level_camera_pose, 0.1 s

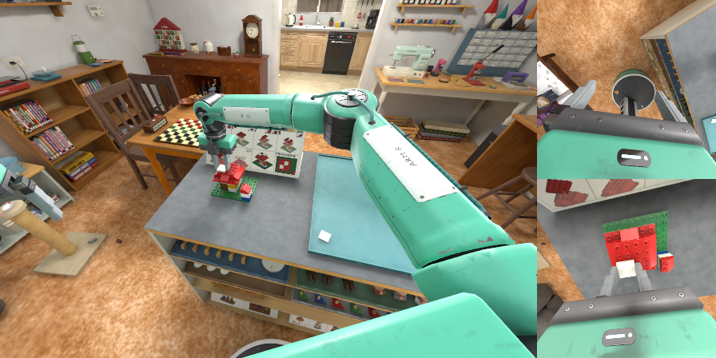R -165 442 541, 0 100 0, 97 0 -24, 31. L -447 296 187, 0 100 -1, 81 0 58, 110. Base. Camera 560, 0 68 73, 100 0 0
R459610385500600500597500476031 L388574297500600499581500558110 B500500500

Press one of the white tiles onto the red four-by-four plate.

R458611385500600500597500476000
